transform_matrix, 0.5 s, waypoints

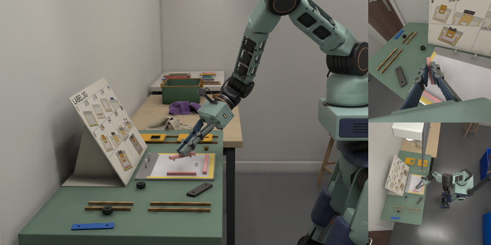R 542 131 85, 63 47 -63, 60 -80 0, 11. Base. Camera 424 1607 514, 8 -97 -23, -100 -7 -2
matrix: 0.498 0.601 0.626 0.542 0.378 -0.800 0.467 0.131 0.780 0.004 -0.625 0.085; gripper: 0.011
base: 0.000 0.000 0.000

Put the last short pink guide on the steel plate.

matrix: 0.618 0.151 0.772 0.544 0.097 -0.989 0.115 -0.004 0.780 0.004 -0.626 0.070; gripper: 0.000
